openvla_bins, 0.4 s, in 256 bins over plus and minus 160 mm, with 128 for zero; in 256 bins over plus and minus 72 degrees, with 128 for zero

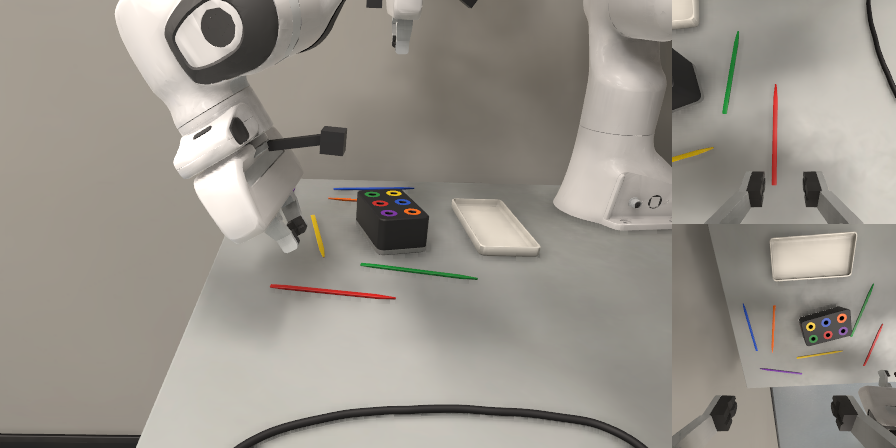R 94 -267 797, -3 92 39, -4 39 -92, 80. L -49 8 605, 50 83 26, -14 37 -92, 32. Camera 1146, 3 -92 -39

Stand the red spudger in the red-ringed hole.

128 128 128 128 128 128 255 127 144 143 127 129 125 101
